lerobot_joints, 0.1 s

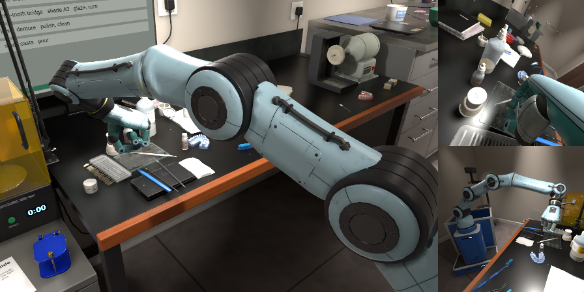R joints -58 46 15 44 -35 87 112, 784 635 32, 0 0 -100, 67 -74 0, 0, tips 21 46 127, 22 66 129, 8 52 82, -11 49 72, -26 48 65. Camera -30 316 542, 86 9 -50, 11 -99 1
{"j1.pos": -58.4, "j2.pos": 46.0, "j3.pos": 15.4, "j4.pos": 44.4, "j5.pos": -35.3, "j6.pos": 86.9, "j7.pos": 112.3, "grip.pos": 0, "thumb_x.pos": 20.9, "thumb_y.pos": 45.7, "thumb_z.pos": 127.3, "index_x.pos": 22.0, "index_y.pos": 66.4, "index_z.pos": 129.3, "middle_x.pos": 7.8, "middle_y.pos": 51.7, "middle_z.pos": 81.7, "ring_x.pos": -11.4, "ring_y.pos": 48.5, "ring_z.pos": 72.1, "little_x.pos": -25.5, "little_y.pos": 47.7, "little_z.pos": 65.3}

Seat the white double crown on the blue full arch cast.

{"j1.pos": -58.4, "j2.pos": 46.1, "j3.pos": 15.2, "j4.pos": 44.2, "j5.pos": -35.3, "j6.pos": 87.3, "j7.pos": 112.0, "grip.pos": 0, "thumb_x.pos": 21.4, "thumb_y.pos": 47.8, "thumb_z.pos": 126.4, "index_x.pos": 22.3, "index_y.pos": 64.6, "index_z.pos": 128.4, "middle_x.pos": 7.7, "middle_y.pos": 51.7, "middle_z.pos": 81.5, "ring_x.pos": -11.6, "ring_y.pos": 48.4, "ring_z.pos": 72.5, "little_x.pos": -25.2, "little_y.pos": 47.2, "little_z.pos": 65.6}
